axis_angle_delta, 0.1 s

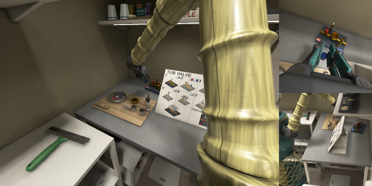R 775 -483 162, 34 -63 -70, -87 -49 2, 19. Base. Head -30 31. Camera 128 -46 495, 74 -43 -52, -51 -86 0

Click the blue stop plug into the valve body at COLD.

position: -0.8 -5.5 0.9; rotation: -0.28 -0.07 -0.96 7.3; gripper: 0.0
base: 0.0 0.0 0.0
